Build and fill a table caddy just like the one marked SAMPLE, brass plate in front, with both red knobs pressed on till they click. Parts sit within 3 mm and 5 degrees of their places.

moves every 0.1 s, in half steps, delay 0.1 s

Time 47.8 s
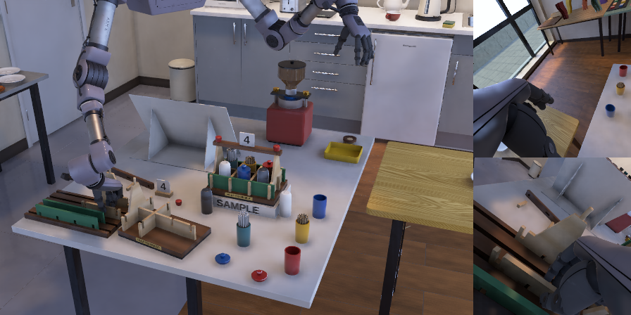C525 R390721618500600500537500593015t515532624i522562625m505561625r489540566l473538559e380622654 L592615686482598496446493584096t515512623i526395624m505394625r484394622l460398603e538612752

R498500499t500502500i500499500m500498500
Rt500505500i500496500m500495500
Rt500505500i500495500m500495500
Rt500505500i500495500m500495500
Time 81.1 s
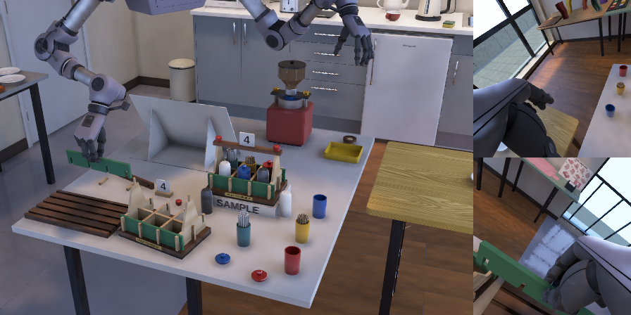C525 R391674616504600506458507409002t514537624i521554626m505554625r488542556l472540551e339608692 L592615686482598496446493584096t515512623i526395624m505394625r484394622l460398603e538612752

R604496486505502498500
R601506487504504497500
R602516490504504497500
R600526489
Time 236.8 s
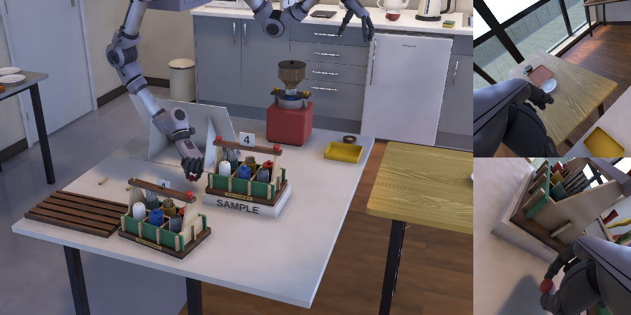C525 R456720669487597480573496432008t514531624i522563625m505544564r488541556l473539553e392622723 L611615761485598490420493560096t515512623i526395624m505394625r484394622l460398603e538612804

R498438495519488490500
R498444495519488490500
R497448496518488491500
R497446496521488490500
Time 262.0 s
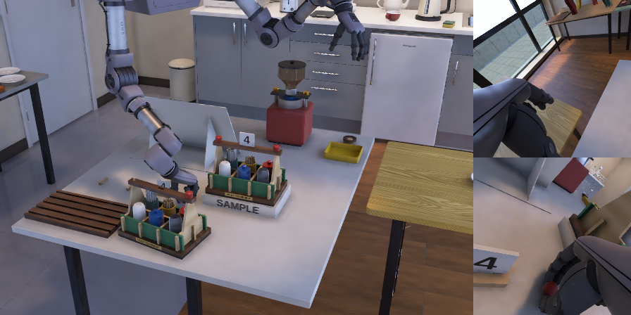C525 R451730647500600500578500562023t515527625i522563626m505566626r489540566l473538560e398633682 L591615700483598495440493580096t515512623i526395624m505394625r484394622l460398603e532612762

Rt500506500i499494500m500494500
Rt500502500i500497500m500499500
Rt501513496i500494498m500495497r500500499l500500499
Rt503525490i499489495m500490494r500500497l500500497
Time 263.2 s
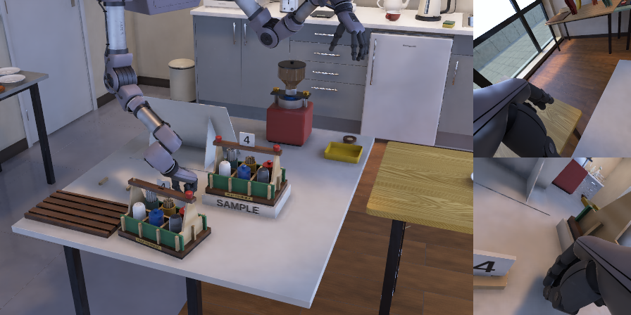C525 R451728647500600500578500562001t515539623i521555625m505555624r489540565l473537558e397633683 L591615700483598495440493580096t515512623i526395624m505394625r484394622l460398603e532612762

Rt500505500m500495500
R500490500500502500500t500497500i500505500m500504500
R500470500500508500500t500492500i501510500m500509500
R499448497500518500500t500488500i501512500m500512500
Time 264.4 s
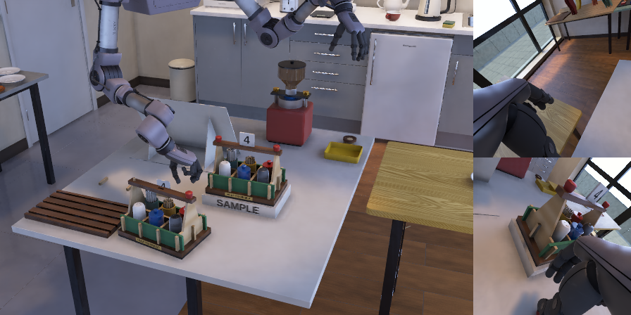C525 R454706634500600500597500523033t515523625i523570625m505571625r489540566l473538559e385632686 L591615700483598495440494580096t515512623i526395624m505394625r484394622l460398603e532612762

R514566447500532500500
R510564463498526499500
R505554482498516499500
R501536494
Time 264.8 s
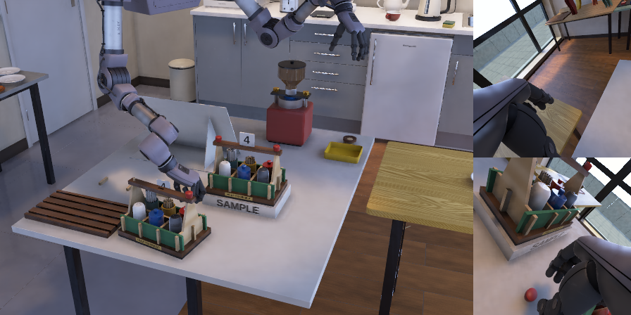C525 R458718622500600501600500500033t515523625i523571625m505571625r489540566l473538559e394632678 L591615700483598495440494580096t515512623i526395624m505394625r484394622l460398603e532612762

R501516498497502501500
R500504500
hold
hold
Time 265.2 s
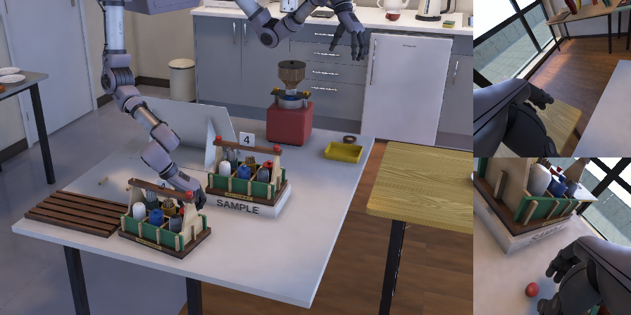C525 R458722621500600500600500497033t515523625i523571625m505571625r489540566l473538559e396632677 L591615700483598495440493580096t515512623i526395624m505394625r484394622l460398603e532612762

hold
R501514512
R501528523
R502536519
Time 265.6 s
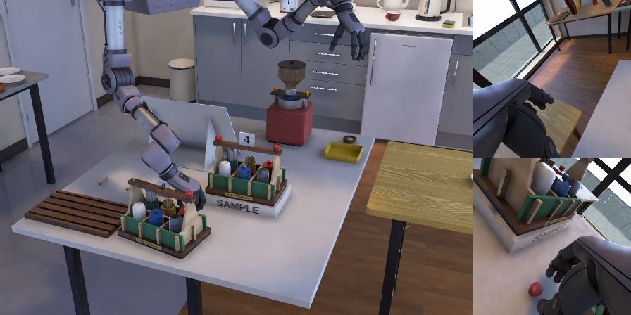C525 R458725623500600500600500498033t515523625i523571625m505571625r489540566l473538559e397632677 L591615700483598495440493580096t515512623i526395624m505394625r484394622l460398603e532612762

R501534507
R500520500
hold
hold
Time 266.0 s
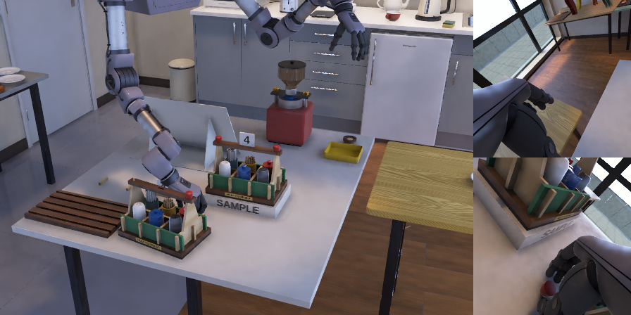C525 R458730625500600500600500497033t515523625i523571625m505571625r489540566l473538559e400632676 L591615700483598495440494580096t515512623i526395624m505394625r484394622l460398603e532612762

Rt500503500i500498500m500498500
Rt500506500i500495500m500495500
hold
Rt500505500i500495500m500495500
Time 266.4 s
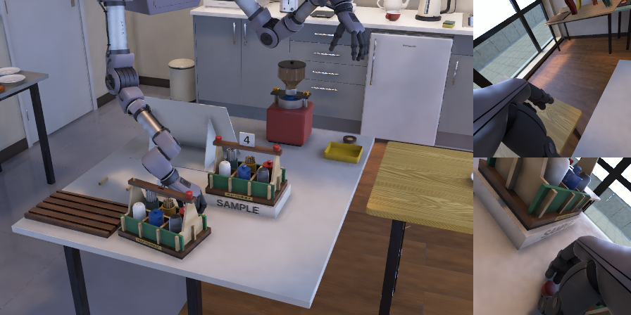C525 R458730625500600500600500497027t515526625i522568625m505568625r489540566l473538559e400632677 L591615700483598495440493580096t515512623i526395624m505394625r484394622l460398603e532612762

Rt500505500i500495500m500495500
Ri500495500m500495500
Rt500505500i499495500m500495500
Rt500503499i500498499m500499499
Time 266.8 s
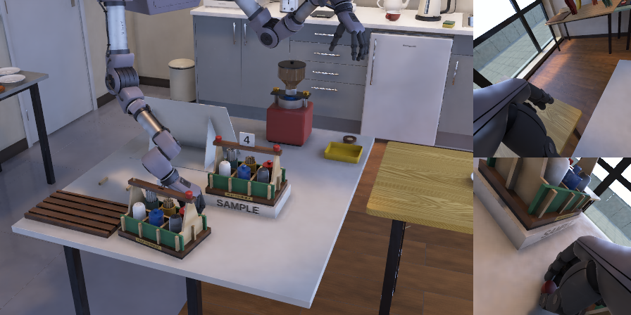C525 R458730625500600500600500497018t515530625i522563626m505563626r489540566l473538559e400632677 L591615700483598495440493580096t515512623i526395624m505394625r484394622l460398603e532612762

Rt501509497i500497498m500497498r500500498l500500499
Rt501514495i500495498m500495497r500500497l500500497
Rt502515495i499493498m500493497
R501496498t501513496r500500497
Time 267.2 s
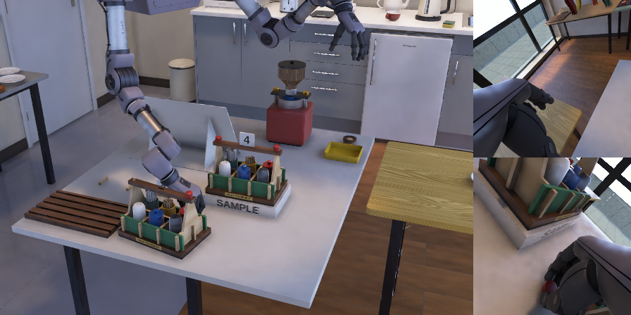C525 R458730625500600500600500497016t515532624i522563625m505563625r489540564l473538558e400632677 L591615700483598495440493580096t515512623i526395624m505394625r484394622l460398603e532612762

R501490498r500500497l500500498
R500488500l500500498
R499490502r500500497l500500498
Rl500500498
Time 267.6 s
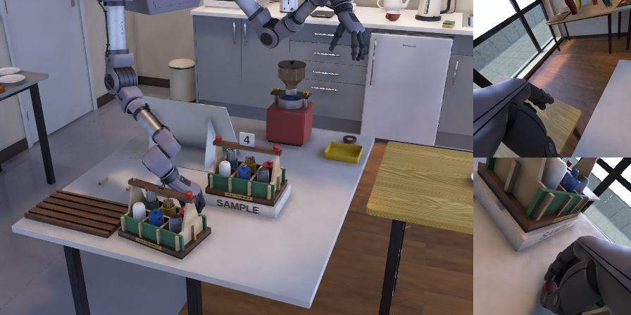C525 R458728625500600500600500497015t515532624i522563625m505563625r489540561l473538555e399632677 L591615700483598495440493580096t515512623i526395624m505394625r484394622l460398603e532612762

hold
Rr500501498l500501498
hold
R500496500
R496478498500496500500r500501498l500501499
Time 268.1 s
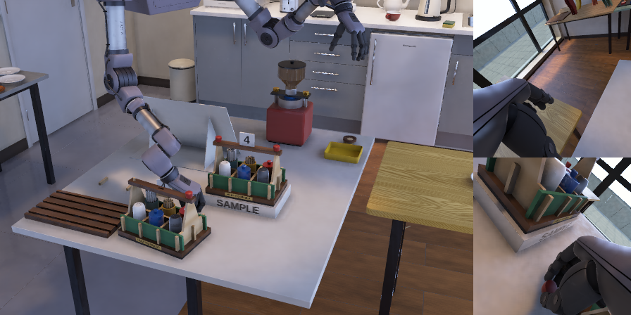C525 R458728625500600500600500497015t515532624i522563625m505563625r488541558l473539553e399632678 L591615700483598495440493580096t515512623i526395624m505394625r484394622l460398603e532612762

R490456497500490500500
R475434492500482500500
R463422488500478500500r500501499l500501499
R455416483501474498500
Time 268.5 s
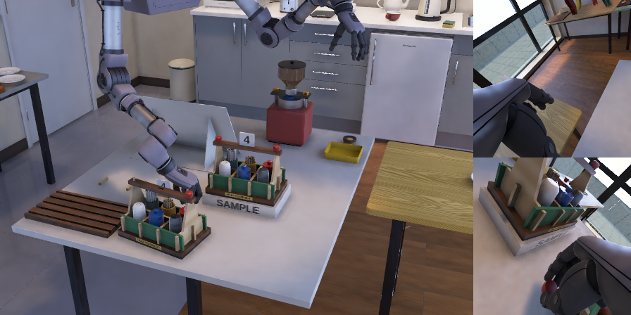C525 R455717624500600499600500507015t515532624i522563625m505563625r488542556l472539552e392632679 L591615700483598495440493580096t515512623i526395624m505394625r484394622l460398603e532612762

R448416482501470498500
R443418480500468500500
R439422480500468500500
R435426478502468501500
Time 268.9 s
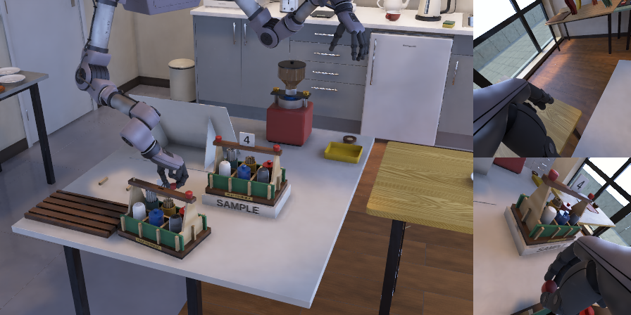C525 R443699620501600498596500528015t515532624i522563625m505563625r488543555l472540551e376628673 L591615700482598495440493580096t515512623i526395624m505394625r484394622l460398603e532612762

R433428477503470499500
R431432473501470498500
R426438473501470498500
R423456474500474500500
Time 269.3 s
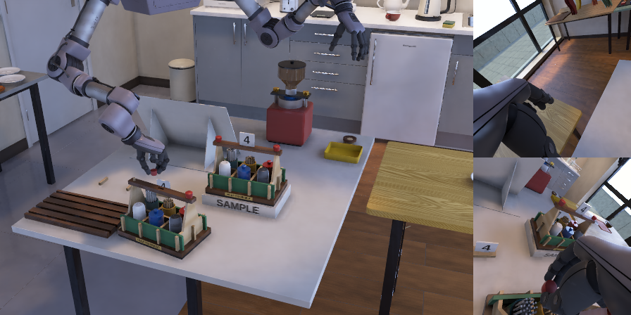C525 R429684615501600498587500549015t515532624i522563625m505563625r488543555l472540551e359616661 L591615700483598495440493580096t515512623i526395624m505394625r484394622l460398603e532612762

R428480474500478500500
R452510484503484499500
R480526494503490499500
R497522501
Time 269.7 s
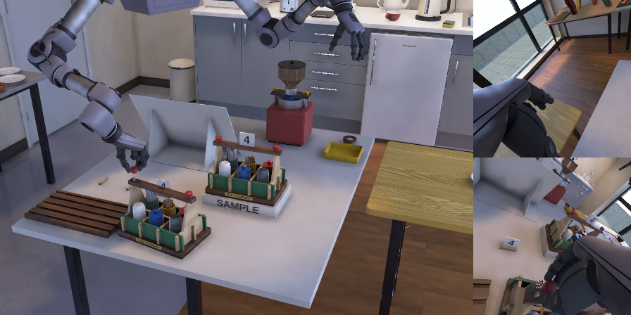C525 R416682611502600499579499561015t515532624i522563625m505563625r488543555l472540551e350604651 L591615700483598495440493580096t515512623i526395624m505394625r484394622l460398603e532612762

hold
hold
hold
R500508500497500501500
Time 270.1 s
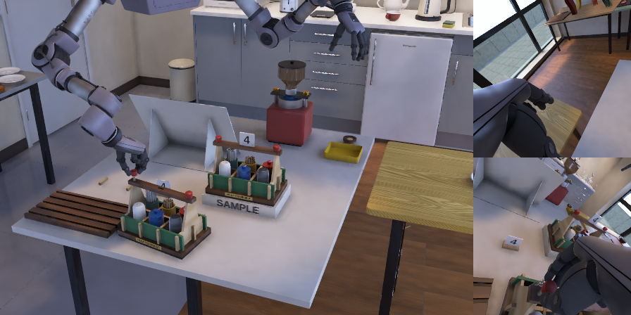C525 R416683611502600499578499562015t515532624i522563625m505563625r488543555l472540551e352607652 L591615700483598495440493580096t515512623i526395624m505394625r484394622l460398603e532612762

R500516500496500503500
R499516502
R500514500
R500508500
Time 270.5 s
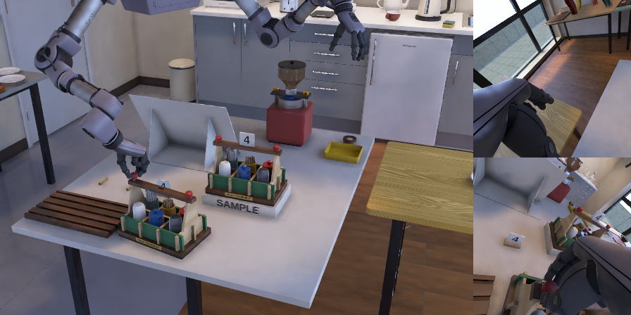C525 R416686611501600497578501562015t515532624i522563625m505563625r488543555l472540551e353609654 L591615700483598495440493580096t515512623i526395624m505394625r484394622l460398603e532612762

hold
hold
hold
Rt503520493i499489496m500489495r500500501
Rt504528489i499485495m500486494
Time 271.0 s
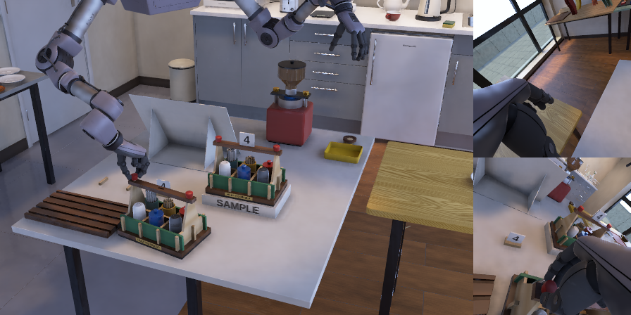C525 R416687611501600497578501562015t515533624i522563625m505563625r488543555l472540551e354609654 L591615700483598495440493580096t515512623i526395624m505394625r484394622l460398603e532612762

R500506500t504528488m500485493
R500510500i499485495
R500512500
R500514500
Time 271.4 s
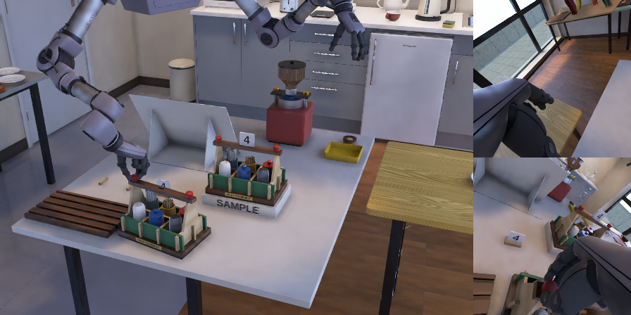C525 R416688611501600497578501562014t515533624i522562625m505562625r488543556l472540551e354610654 L591615700483598495440493580096t515512623i526395624m505394625r484394622l460398603e532612762

hold
R498512504
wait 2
R496504503
R496496503
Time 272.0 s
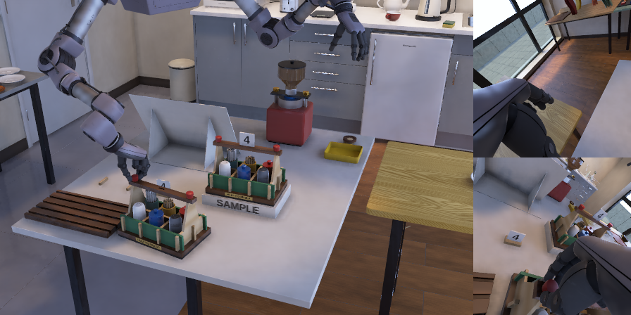C525 R417689610501600497578501562014t515533624i522562625m505562624r488543556l472540551e355611655 L591615700483598495440493580096t515512623i526395624m505394625r484394622l460398603e532612762

R499492502
R500490500
hold
R500496500
